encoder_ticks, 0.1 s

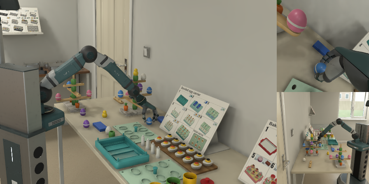R joints 40 45 91 7 0, 569 -408 32, 0 0 -100, 77 -64 0, 39, tips 15 20 125, 21 75 126, 4 75 126. Torso joints 576. Base. Camera -1076 -1317 745, 82 50 -27, 52 -85 3
2503,2564,3085,2122,2046,39,15,20,125,21,75,126,4,75,126,576,0,0,2048

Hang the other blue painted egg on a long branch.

2504,2569,3087,2114,2045,30,15,25,125,21,69,126,4,69,126,576,0,0,2048
